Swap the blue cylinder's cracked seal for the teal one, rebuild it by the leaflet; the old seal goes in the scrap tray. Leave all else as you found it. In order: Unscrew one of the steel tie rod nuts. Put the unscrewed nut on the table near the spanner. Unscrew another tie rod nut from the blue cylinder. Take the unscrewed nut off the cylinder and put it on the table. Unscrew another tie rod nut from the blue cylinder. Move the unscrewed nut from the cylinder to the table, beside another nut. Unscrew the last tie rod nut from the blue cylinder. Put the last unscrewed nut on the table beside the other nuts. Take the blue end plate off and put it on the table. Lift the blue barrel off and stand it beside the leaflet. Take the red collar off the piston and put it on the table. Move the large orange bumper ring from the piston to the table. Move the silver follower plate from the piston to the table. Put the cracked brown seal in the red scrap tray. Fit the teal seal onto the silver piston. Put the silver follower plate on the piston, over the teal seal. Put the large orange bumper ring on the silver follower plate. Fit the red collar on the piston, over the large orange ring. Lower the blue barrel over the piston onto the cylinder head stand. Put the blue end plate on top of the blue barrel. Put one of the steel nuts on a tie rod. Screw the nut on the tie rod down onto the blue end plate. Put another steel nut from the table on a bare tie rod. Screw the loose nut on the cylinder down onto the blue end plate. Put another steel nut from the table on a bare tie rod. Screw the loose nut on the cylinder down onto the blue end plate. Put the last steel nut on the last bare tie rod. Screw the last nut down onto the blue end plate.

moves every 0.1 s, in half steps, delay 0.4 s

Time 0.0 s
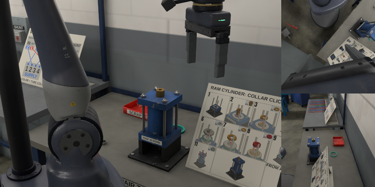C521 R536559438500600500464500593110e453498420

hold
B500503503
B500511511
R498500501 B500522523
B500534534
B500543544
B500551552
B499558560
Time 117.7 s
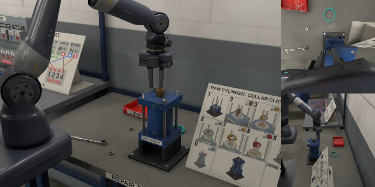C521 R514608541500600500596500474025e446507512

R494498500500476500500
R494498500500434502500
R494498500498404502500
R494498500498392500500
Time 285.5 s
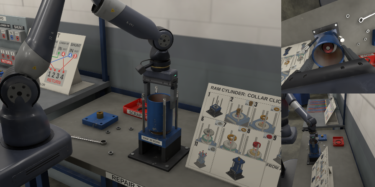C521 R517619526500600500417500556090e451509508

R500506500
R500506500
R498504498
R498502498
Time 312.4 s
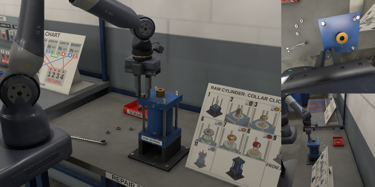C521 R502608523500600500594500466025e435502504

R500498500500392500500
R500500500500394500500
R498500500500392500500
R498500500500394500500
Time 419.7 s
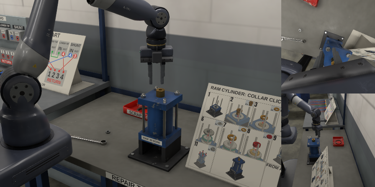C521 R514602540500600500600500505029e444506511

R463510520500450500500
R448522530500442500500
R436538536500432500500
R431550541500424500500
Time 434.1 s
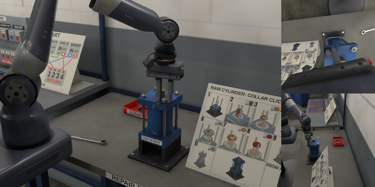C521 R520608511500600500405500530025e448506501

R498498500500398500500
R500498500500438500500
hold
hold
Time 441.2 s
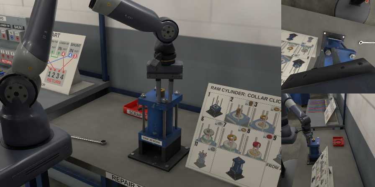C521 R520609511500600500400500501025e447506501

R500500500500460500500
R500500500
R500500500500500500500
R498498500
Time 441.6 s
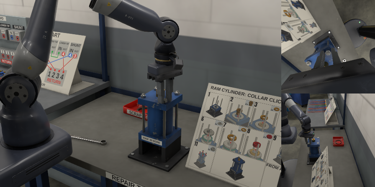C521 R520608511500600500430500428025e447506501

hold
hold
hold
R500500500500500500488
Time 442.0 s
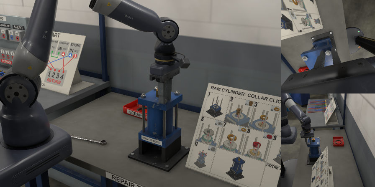C521 R520609511500600500444500417025e448506501

hold
hold
hold
R498500500500524500500
R498500500500566500495
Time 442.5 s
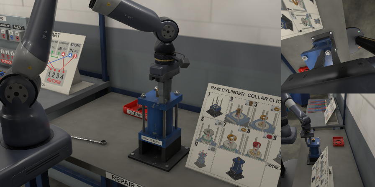C521 R520608511500600500444500417019e447506501

R498500500500596500500
R500500500500606500500
R500500500500608500500
R500500500500608500500
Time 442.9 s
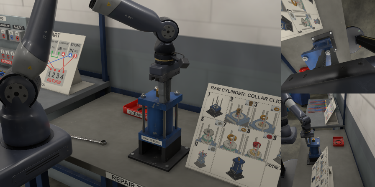C521 R520609511500600500438500421017e447506501

R500500500500606500500
R500500500500608500500
R500500500500608500500
R500500500500608500500
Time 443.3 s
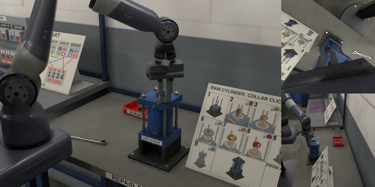C521 R520609511500600500401500486017e447506501

R500500500500606500500
R500500500500606500500
R500500500500608498500
R500500500500608498500
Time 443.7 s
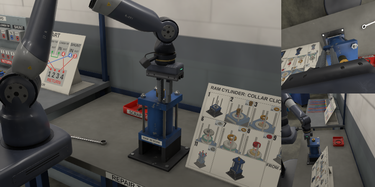C521 R520609511500600500421500561017e448506501

R500500498502608500500
R500500498502608500500
R500500498500606500500
R500500498500608500500
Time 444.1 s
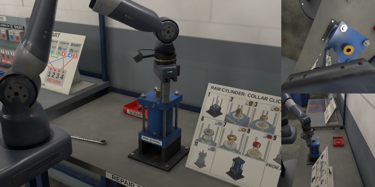C521 R520609511500600500489500599017e448506501

R500500498500608500500
R500500498500608500500
R500500498500606500500
R500500498500606500500
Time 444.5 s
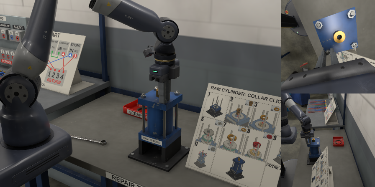C521 R520609511500600500564500577017e448506501

R500500498500606500500
R500500498500606500500
R500500498500606500500
R500500498500606500500
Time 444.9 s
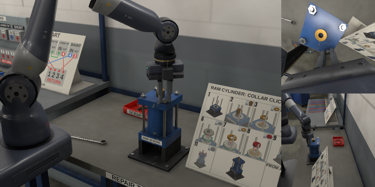C521 R520609511500600500600500507017e448506501

R500500498500582500510
R498500498500542500508
hold
hold
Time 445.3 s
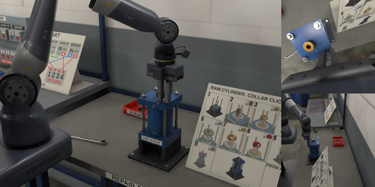C521 R520609511500600500574500432017e448506501

R500498500498474500500
R500498500498432500500
R500500500500404500500
R498500500500394500500
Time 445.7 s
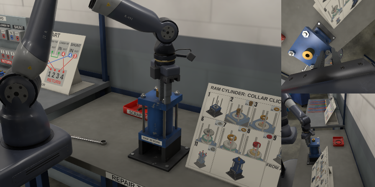C521 R520609511500600500543500410025e447506501

R498500500500392500500
R500498500500394500500
R500500500500392500500
R498500500500392500500
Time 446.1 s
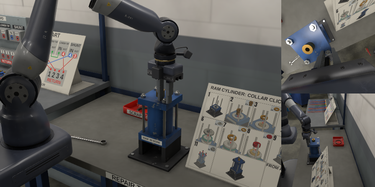C521 R520609511500600500577500436025e448506501

R498500500500392500500
R500498498500394500500
R500498498500394500500
R498500500500394500500
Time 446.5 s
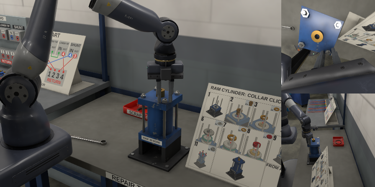C521 R520609511500600500598500521025e447506501

R498500500500394500500
R500500500500392500500
R500498500500394500500
R500498500500392500500
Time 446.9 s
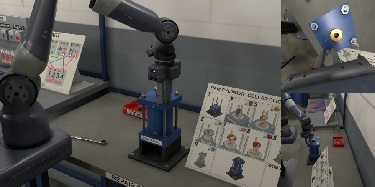C521 R520609511500600500560500580025e447506501

R498498500500394500500
R498500498498392500500
R500500500500392498500
R500500500500394500500
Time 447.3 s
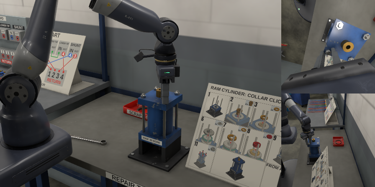C521 R520609511500600500484500599025e448506501

R498500498500394500500
R500500500500394500500
R500498500500392498500
R498498500500394500500
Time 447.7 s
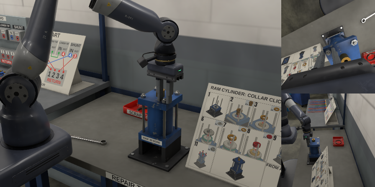C521 R520609511500600500418500557025e448506501

R498498500500394500500
R500500500500394500500
R500500500500416500500
R500500500500460500500
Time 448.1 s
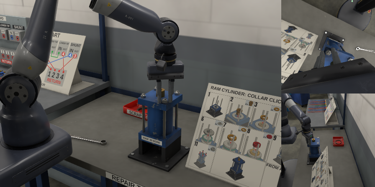C521 R520609511500600500402500481025e448506501

hold
hold
hold
hold
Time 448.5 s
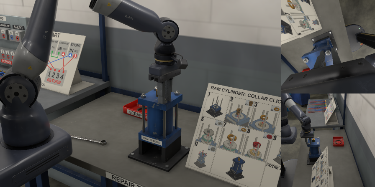C521 R520609511500600500441500420025e448506501

R498498498500500500488
hold
hold
hold
hold
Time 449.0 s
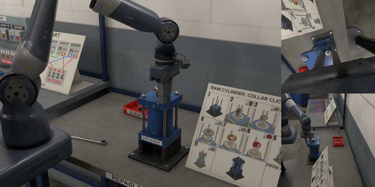C521 R520609511500600500444500417025e448506501

R498500500500500500495
R498500500500524500500
R498500500500566500500
R498500500500596500500
R498500500500606500500
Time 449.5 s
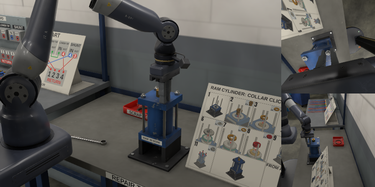C521 R520609511500600500444500417017e448506501

R498500500500608500500
R500500500500606500500
R500500500500608500500
R500500500500606500500
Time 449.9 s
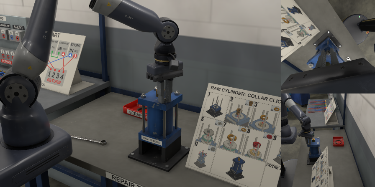C521 R520609511500600500410500457017e448506501

R500500500500608500500
R500500500500606500500
R500500500500608500500
R500500500500608500500
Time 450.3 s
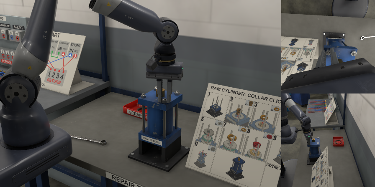C521 R520609511500600500406500535017e448506501

R500500500502608500500
R500500500502606500500
R500500498500606500500
R500500498500608500500
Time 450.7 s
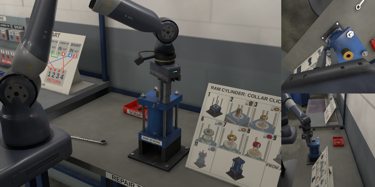C521 R519609511500600500460500592017e448506501

R500500498500606500500
R500500498500608500500
R500500498500608500500
R500500498500606500500
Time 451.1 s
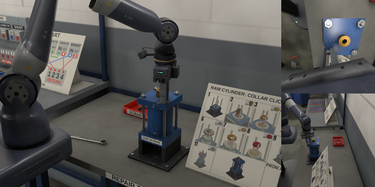C521 R519609511500600500538500592017e448506501

R500500498500608500500
R500500498500608500500
R500500498500606500500
R500500498500606500500
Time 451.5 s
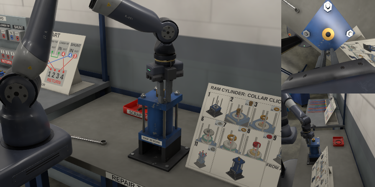C521 R520609511500600500593500537017e448506501

R500500498500608500500
R498500498500606500500
R498500498500582500510
R498500498500540500508
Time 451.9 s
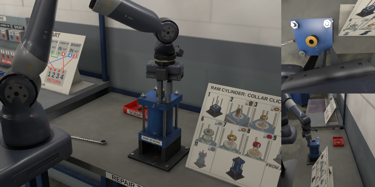C521 R520609511500600500591500458017e448506501

hold
hold
R500498500500476500500
R500498500500432500500
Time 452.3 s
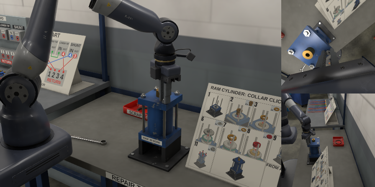C521 R520609511500600500545500411022e448506501

R498500500500402500500
R498500500500394500500
R500500500500394500500
R500500500500394500500
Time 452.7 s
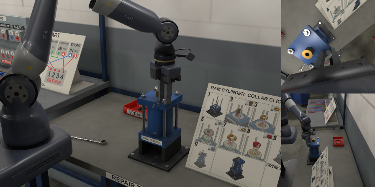C521 R520609511500600500555500417025e448506501

R500498500500394500500
R498498498500392500500
R498500498500394500500
R500500500500394500500
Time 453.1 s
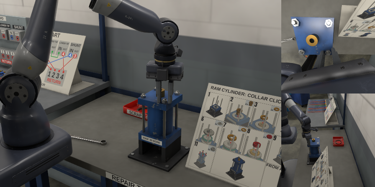C521 R520609511500600500598500481025e448506501

R500500500500394500500
R500498500500394500500
R498498500500392500500
R498498500500392498500
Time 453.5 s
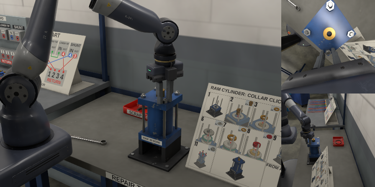C521 R520609511500600500581500558025e448506501

R500500500500394498500
R500500500500394500500
R498500500500392502500
R498500498500392500500
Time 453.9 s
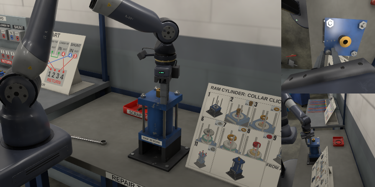C521 R520609511500600500515500599025e448506501

R500500498500394500500
R500498500500394500500
R500498500500392500500
R498498500500394498500
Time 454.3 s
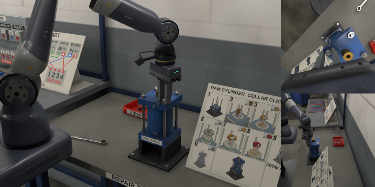C521 R520609511500600500438500579025e448506501

R498500500500394498500
R498500500500392500500
R500500500500392500500
R500500500500394500500
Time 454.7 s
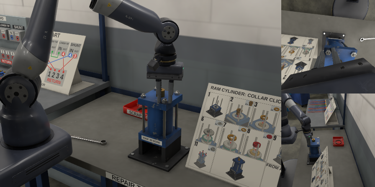C521 R520609511500600500401500511025e448507501

R500498498500416500500
R500498498500460498500
R500500500500490498500
R498500500
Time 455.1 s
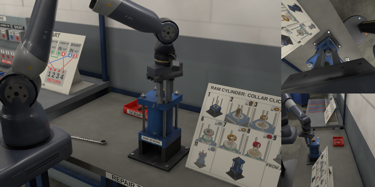C521 R520609511500600500423500436025e448506501

hold
hold
R498500500500502500484
hold
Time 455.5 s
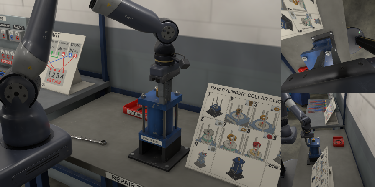C521 R520609511500600500445500417025e448506501

R500498500500500500500
hold
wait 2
R500498498500524500500
R500498498500564500500
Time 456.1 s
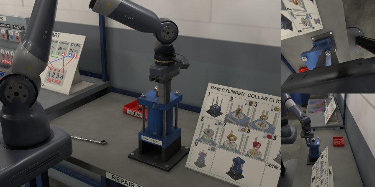C521 R520609511500600500444500417017e448506501

R500498498500594500500
R500498500500604500500
R500498500500604500500
R500498500500604500500
R500498498500606500500
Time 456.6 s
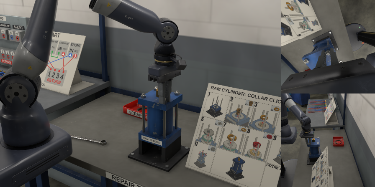C521 R520609511500600500427500432016e448506501

R500498498500604500500
R500498498500604500500
R500498500500604500500
R500498500500604500500
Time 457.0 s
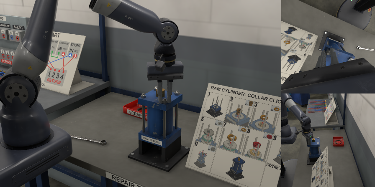C521 R520609511500600500400500503016e448506501

R500498498500604500500
R500498498500604500500
R500498498500604500500
R500498498500606500500
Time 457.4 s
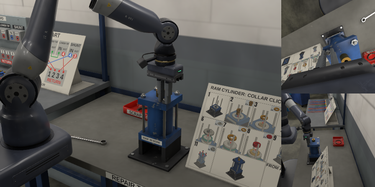C521 R520609511500600500432500573016e448506501

R500498498500604500500
R500498498500604498500
R500498498500604498500
R500498498500604500500
